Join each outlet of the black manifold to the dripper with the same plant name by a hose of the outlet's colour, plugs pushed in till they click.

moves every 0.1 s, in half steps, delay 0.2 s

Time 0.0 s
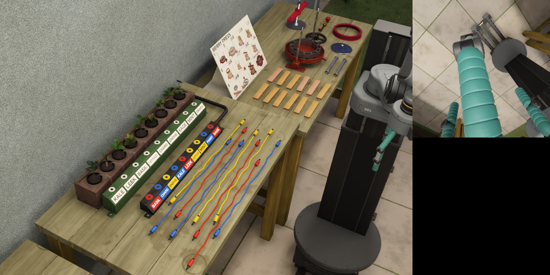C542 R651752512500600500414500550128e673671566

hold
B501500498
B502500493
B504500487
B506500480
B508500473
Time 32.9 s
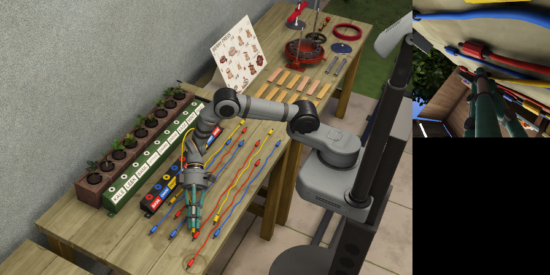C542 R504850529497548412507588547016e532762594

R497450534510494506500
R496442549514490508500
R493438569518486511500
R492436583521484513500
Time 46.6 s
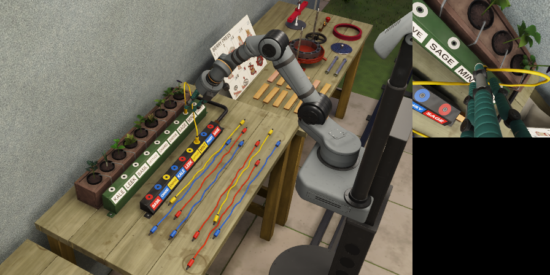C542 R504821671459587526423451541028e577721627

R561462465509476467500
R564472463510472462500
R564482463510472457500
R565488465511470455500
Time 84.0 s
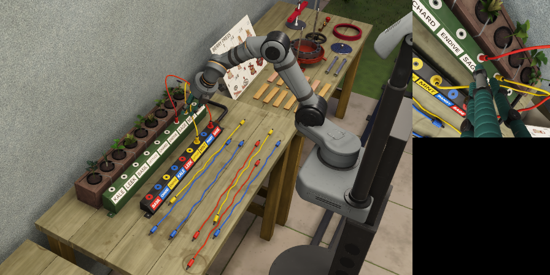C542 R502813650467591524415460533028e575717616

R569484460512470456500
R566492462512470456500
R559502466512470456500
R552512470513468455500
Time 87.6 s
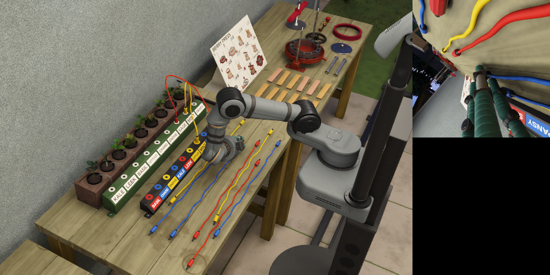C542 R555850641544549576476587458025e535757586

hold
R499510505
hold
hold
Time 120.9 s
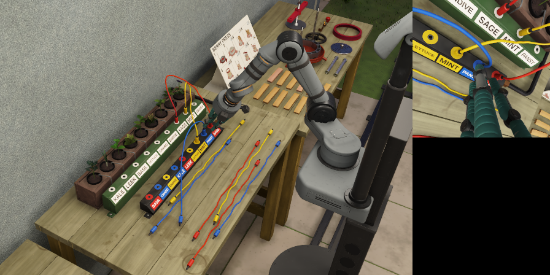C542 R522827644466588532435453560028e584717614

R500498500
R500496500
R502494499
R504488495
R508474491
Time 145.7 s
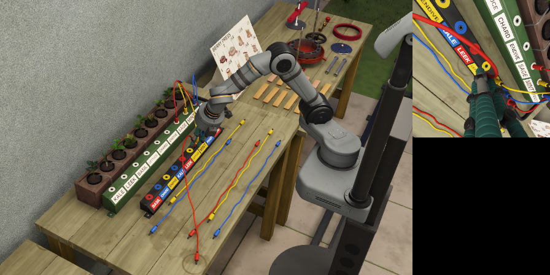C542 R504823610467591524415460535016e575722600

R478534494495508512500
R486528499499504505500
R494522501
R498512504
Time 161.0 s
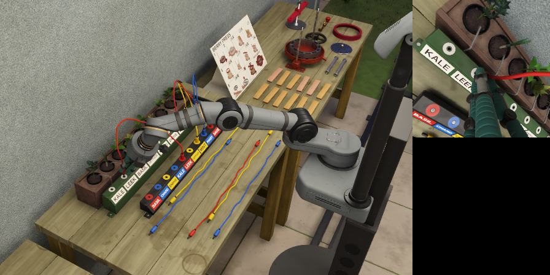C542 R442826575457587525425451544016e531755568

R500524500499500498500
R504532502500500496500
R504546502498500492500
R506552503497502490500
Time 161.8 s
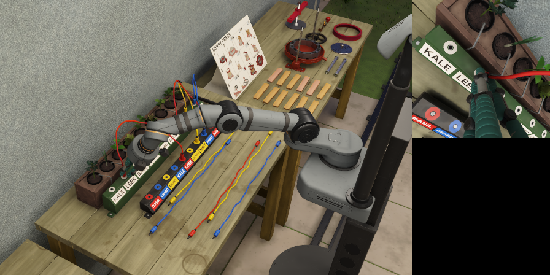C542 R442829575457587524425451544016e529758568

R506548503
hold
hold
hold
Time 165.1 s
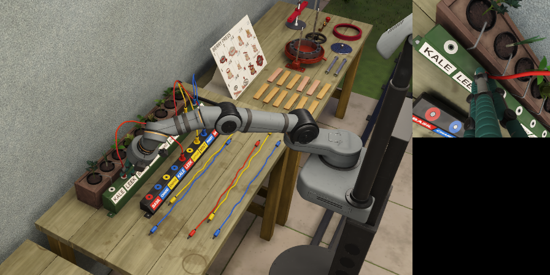C542 R442830575458587524424452544016e529759567

R509544504
R507544505
hold
R507544505497502490500
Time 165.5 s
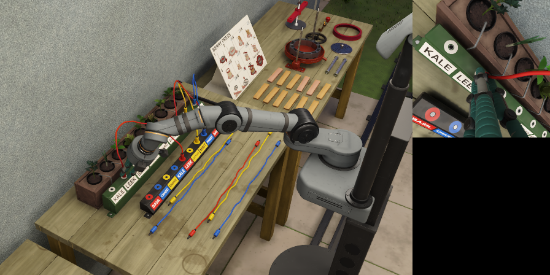C542 R442830575458587524424451543016e529758567

hold
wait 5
R504524502497500495500
R501506502500500500500
R498494501501500502500
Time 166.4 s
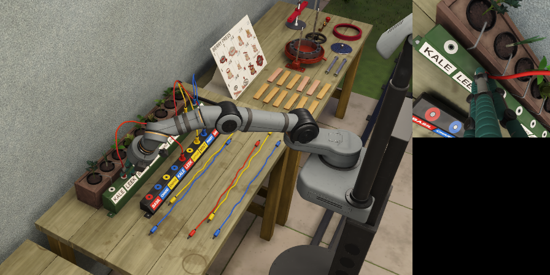C542 R442830575458587524424451543016e530757568

R497486499499500503500
hold
hold
hold
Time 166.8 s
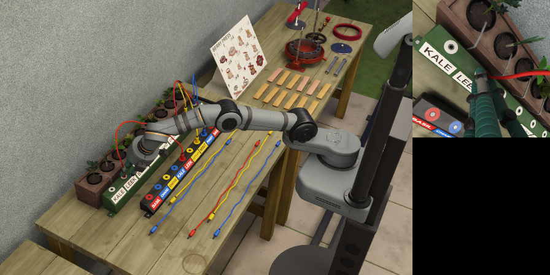C542 R442830575458587524424451543016e530756568

R497486499
hold
hold
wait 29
R497484499502500503511
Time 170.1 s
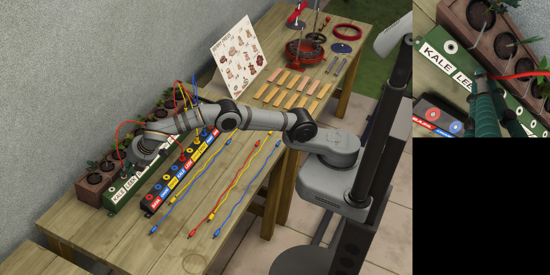C542 R442830575458587524424452544016e530756568

R499482498
R502478499
R510490497
R510482494
R521468488497502499500
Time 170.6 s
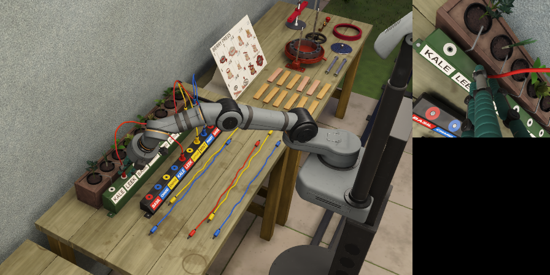C542 R442826575456587525425450543027e531754568

R537454481493506500500
R549450474486510496500
R561454465478516494500
R571460459472522491500
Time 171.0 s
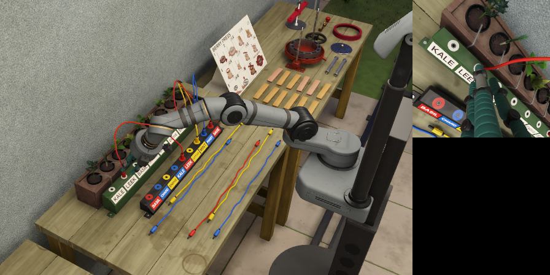C542 R447818571457587523427451547028e537744569

R581468456464528491500
R585478455459532489500e549456532
R583490459456532488500e549466541
R576500463454532488500
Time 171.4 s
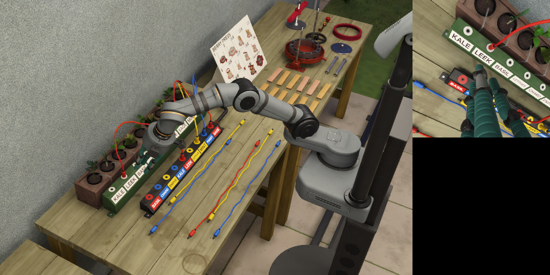C542 R463810562464593509435468569027e547733573

R567512468454532488500
R561520474454532488500
R555528480455534489500
R551532484455534489500
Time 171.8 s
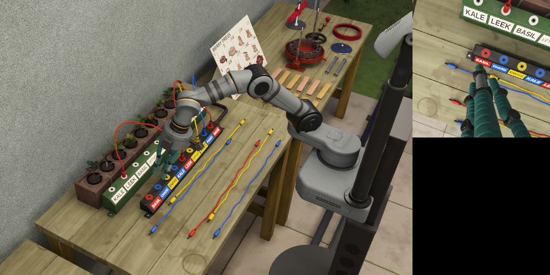C542 R479811555470594485454499589028e557727583

R551534484454532488500
R551534484455532489500
R549534485455532489500
R550536487455532489500
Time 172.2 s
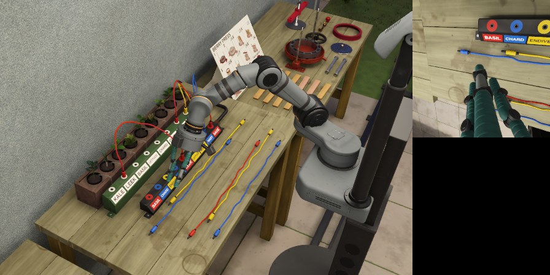C542 R490817551470587462478533592027e565727592

R550538487455532489500
R549538485455532489500
R545542478457530490500
R541548472460530491500
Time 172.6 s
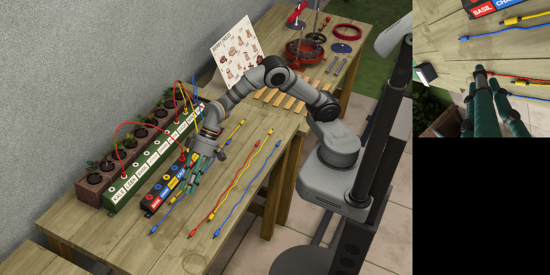C542 R501825547464574443503562578027e574735599

R532550468464526493500
R527552466469524495500
R520548467474520494500
R515542470481514495500
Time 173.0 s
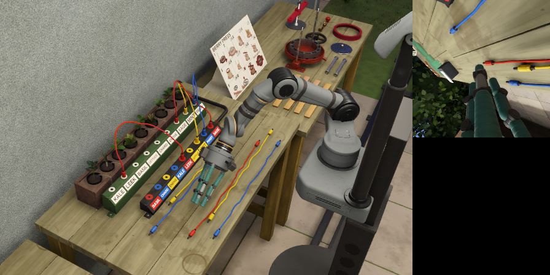C542 R510835541454558433522581555027e581749597

R509530479487508498500
R506520487492506498500
Re495508496
R502502499
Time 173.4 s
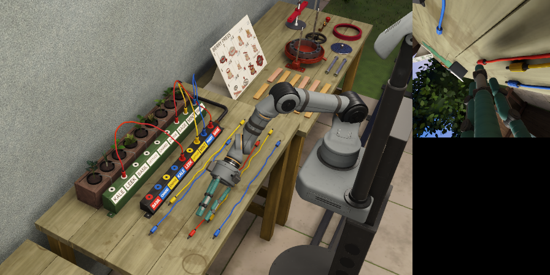C542 R512843535449551431529586542027e583757593

R500500500500500500500
R500500500
R499500498
R494502494
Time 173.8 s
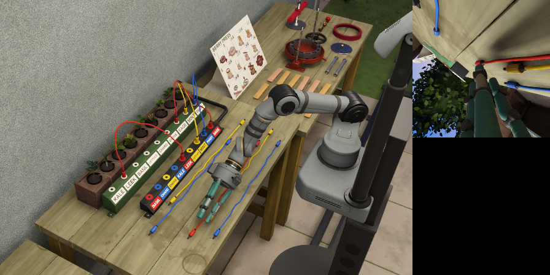C542 R513844535449550431530586540027e582757593

R488506486500498500500
R480510477498496501500
R474514471498494501500
R474516471
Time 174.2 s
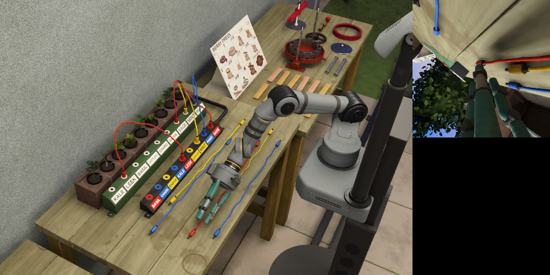C542 R511845533449550430529587541028e580760592

R479518475500496500500
R486518483
R491516489
R496514493
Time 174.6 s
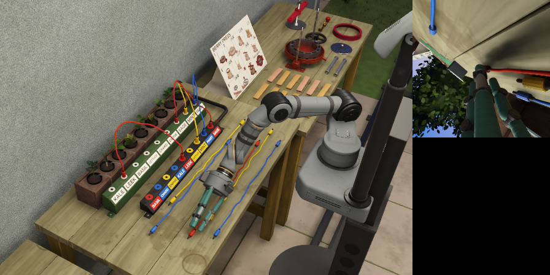C542 R506848527452549427527587541027e574765590

R498508497501500502479
R501508497
R499510498
R495508499500502500500
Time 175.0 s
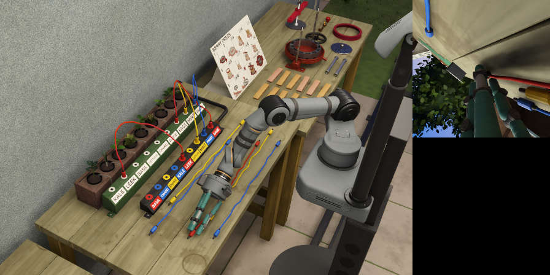C542 R505850526452549427527587541024e574767589

hold
hold
hold
hold
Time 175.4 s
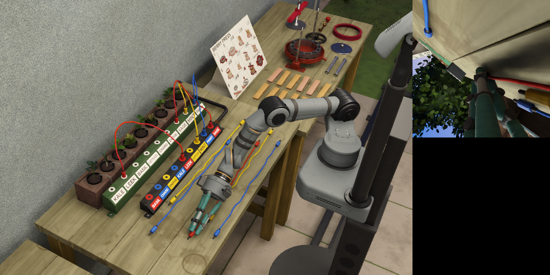C542 R505851526452549427527587541017e574767589

hold
hold
hold
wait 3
R500498500502498499500
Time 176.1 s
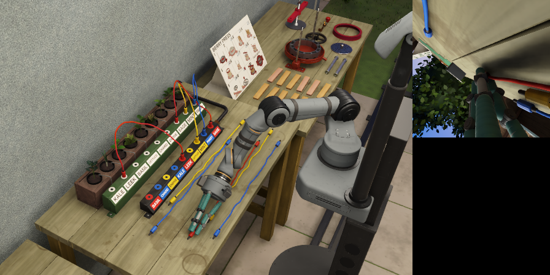C542 R505851525452549427527587541016e574767589

R498488501504498500500
R495474503508494502500
R494466506514490504500
R486460512521484504500
R479458519529478506500
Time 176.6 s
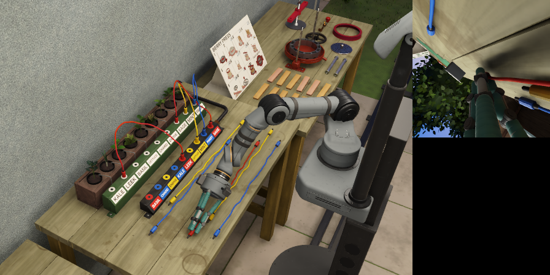C542 R504847526453552428525585546016e573761590

R470458524535474508500
R466462529540470509500
R461464532544468512500
R460466530545468511500
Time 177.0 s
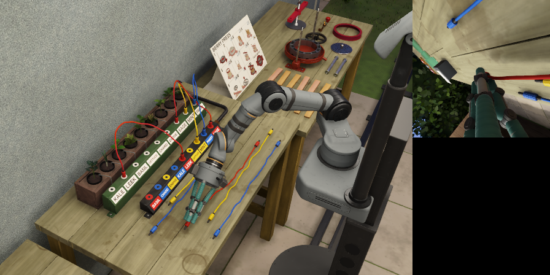C542 R499838530462565434510574567016e566747591

R461468529545468511500
R462470526548466511500
R464472525548466511500
R464472525548468511500
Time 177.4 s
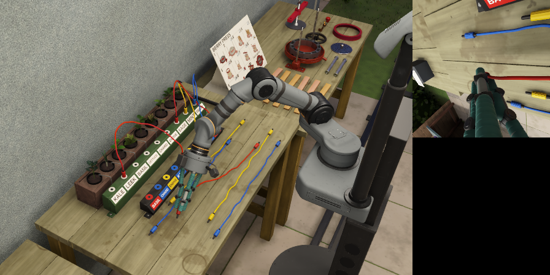C542 R491830537471582450485547587016e556733586

R465472527545468511500
R467474526545468511500
R467480526548468511500
R468486525548466511500
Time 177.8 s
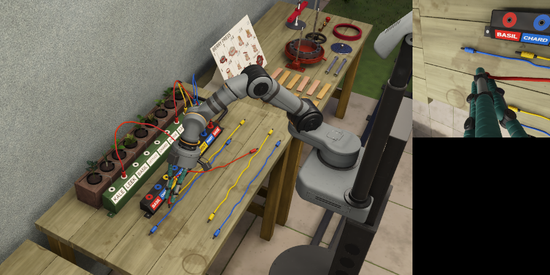C542 R483824543473593473460514590016e552728577

R468492525548466511500
R469498527546468512500
R471506526544468512500
R474514527543470510500
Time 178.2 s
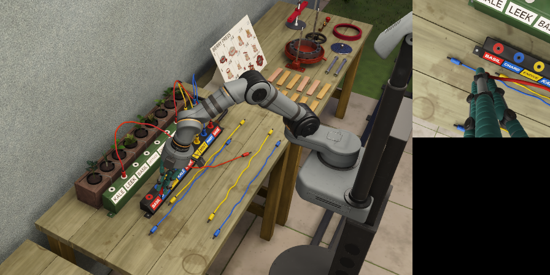C542 R476821549469595499438480576016e550729567

R476524526537474508500
R477534520530480508500
R481536515522486506500
R486532512514490504500
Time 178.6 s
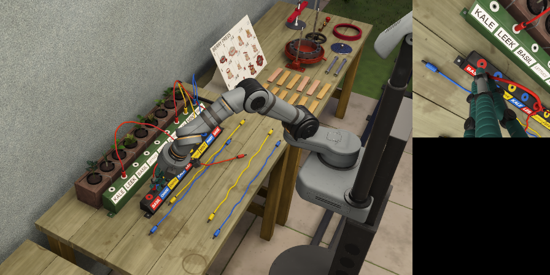C542 R470824554460590519427457552016e547733561

R491526508
R494522506
R498512504
hold
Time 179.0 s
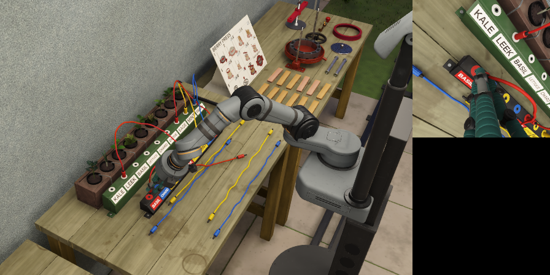C542 R467831556457587524425451544016e545737560

hold
R500500500
hold
hold
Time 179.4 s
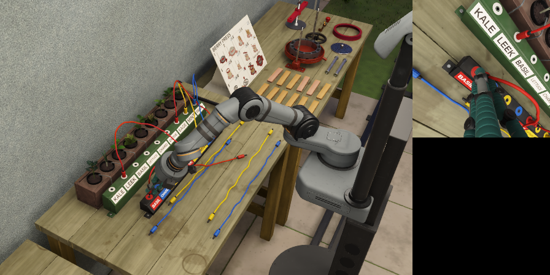C542 R467832557457587524425451544016e544738560

hold
hold
hold
hold
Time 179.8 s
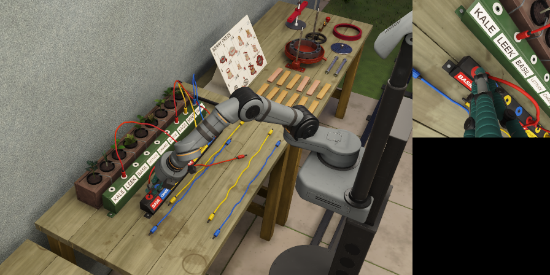C542 R467832557457587524425451544016e544738560

hold
hold
R498508504502500499500
R494516506
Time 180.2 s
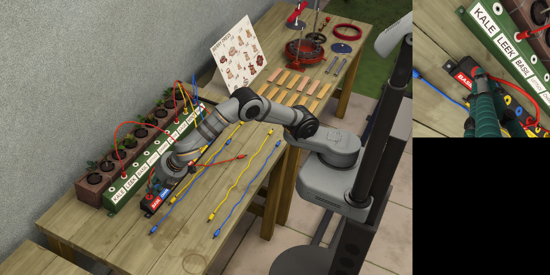C542 R467832557457587524425451544016e544738560

R496516505
R498512501
R501514502
R501518502
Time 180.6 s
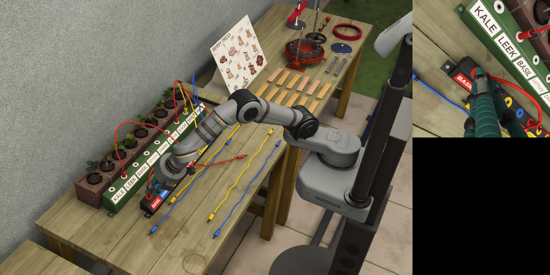C542 R466835558458587524425451544016e543740560

R502524503501500497500
R502534503500500493500
R503546505499500491500
R507552508499502491500
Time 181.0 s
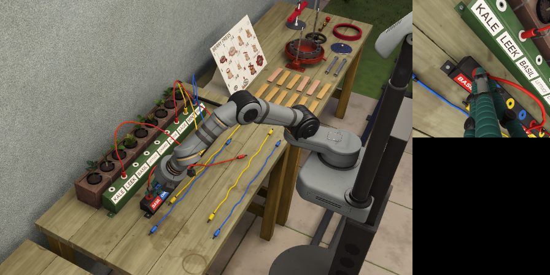C542 R466838558457587524425451543016e542742559

R507552508
hold
hold
hold
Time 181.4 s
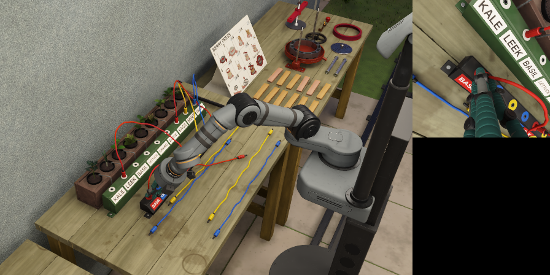C542 R466839558457587525425450543016e541743559

hold
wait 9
R503524505499500494500
R499506503499500498500
R498500501
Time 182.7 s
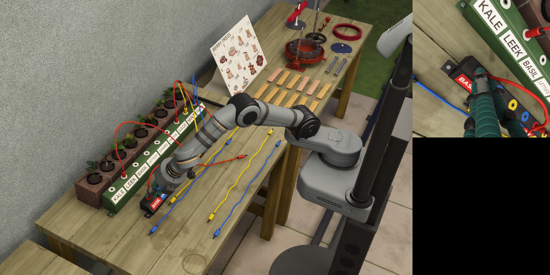C542 R466839557457587525425450543016e542743559

R498498501499500498512
R500496500
hold
hold
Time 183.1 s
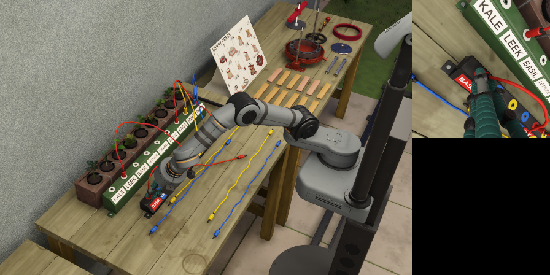C542 R466839557457587524424451543018e542742559

hold
R503496498
R505490497
R510476494
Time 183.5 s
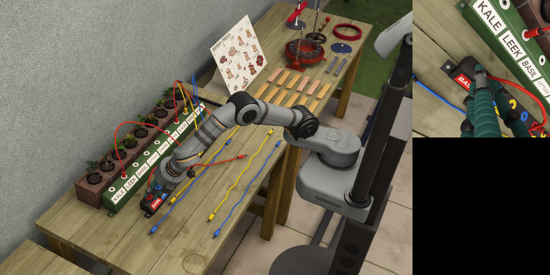C542 R466838558457587524424451543028e543741560

R518462492
R531448494500498496500
R543438498499496491500
R552434507500494484500
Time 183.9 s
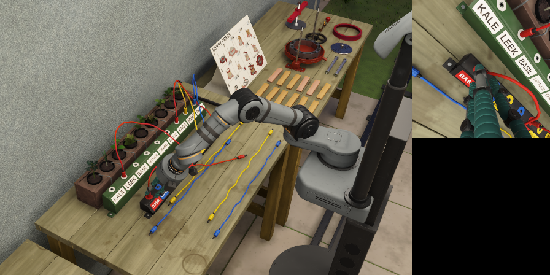C542 R469832556457587524424451543028e547735560

R560438516500492477500
R566454531501488469500
R568472542499484462500
R565492553497482455500
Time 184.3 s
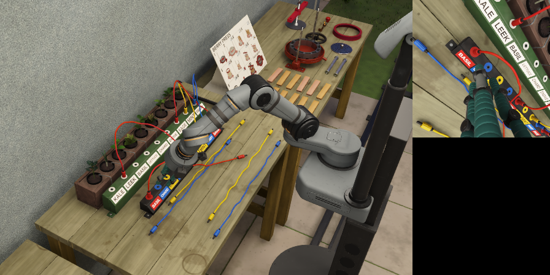C542 R481818558468592522416462538028e554724565

R559506558498480453500
R557518562499478450500
R555526563499476450500
R553528564499478450500
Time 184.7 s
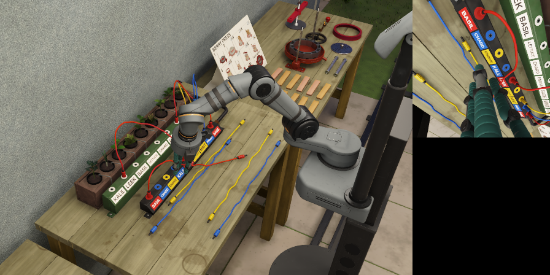C542 R495816570496598517404492525028e550725572

R553526564499478450497
R555526563499478450497
R554528561499478450500
R554530561499478450500
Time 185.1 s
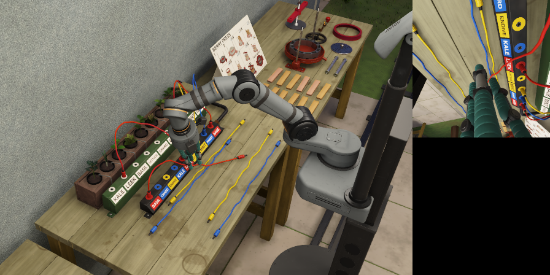C542 R507822584530594518405529508025e539736577

R553530560500478452500
R555532559500480456500
R555534556499480462500
R556534553499482466500
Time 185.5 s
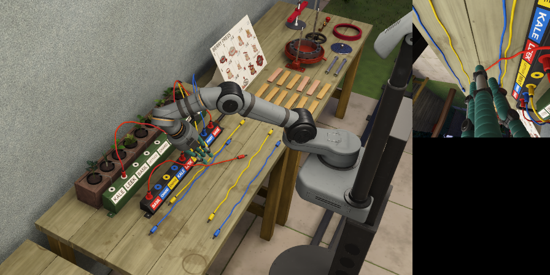C542 R519828597559578523421561492025e530751580

R554536550501486469500
R552538546501488474500
R550538543500490479500
R544532537499492482500
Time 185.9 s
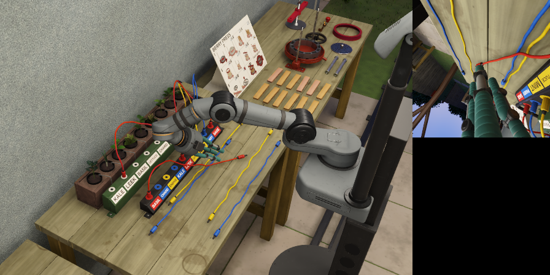C542 R531836608573561530441579484025e527761584

R535526528499492487500
R523518519499494491500
R516510512501496495500
R508506507501498497500
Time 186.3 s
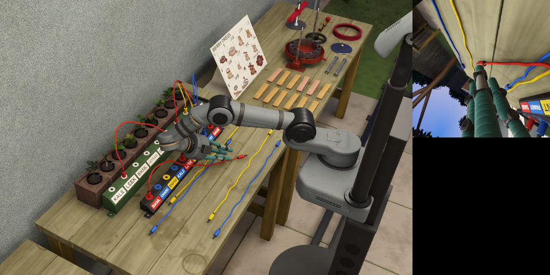C542 R540843616578551535453586479025e526766586

hold
hold
hold
R505502501500502500500
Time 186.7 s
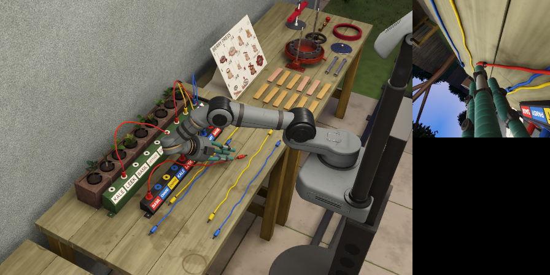C542 R542844617579550536455587479025e526767587

R513504506
R524508514500502500500
R533512518500504500500
R532516516
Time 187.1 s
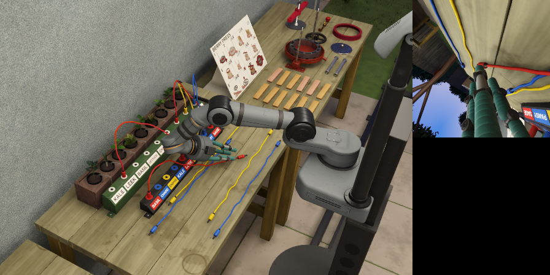C542 R545845618579550535455587480025e527766588

R527518514500502500500
R517518509
R511516507
R506512503500500500500
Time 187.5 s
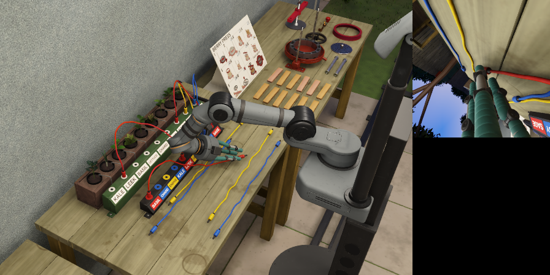C542 R551849621580549534455587481025e528766592

R505508501500500500481
R502506499
R501506502
hold
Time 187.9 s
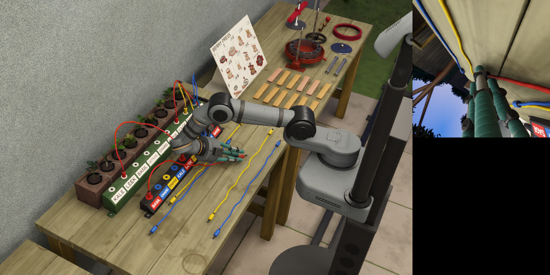C542 R552851622580549534455587481019e527767592

R499504503
hold
hold
hold
